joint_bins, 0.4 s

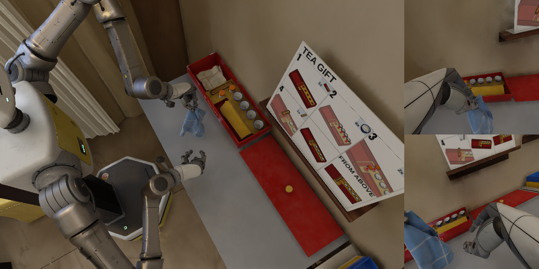R joints 5 68 -45 144 -11 -58 138, 493 -224 191, 45 66 -60, 82 -57 -1, 13, tips 15 29 134, 16 71 135, 7 47 81, -11 44 71. L joints 119 32 -114 126 54 -63 160, 569 -80 278, 12 -32 -94, -94 -34 0, 0, tips 17 -43 135, 18 -56 136, 7 -48 68, -11 -47 60. Torso joints 758. Base. Camera 405 -563 1169, 14 37 -92, 87 -48 -6

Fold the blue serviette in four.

156 100 102 127 115 83 145 33 128 128 128 128 128 128 128 128 128 128 128 128 128 128 128 128 128 128 128 0 128 128 129 128 128 128 128 128 128 128 128 128 128 128 128 128
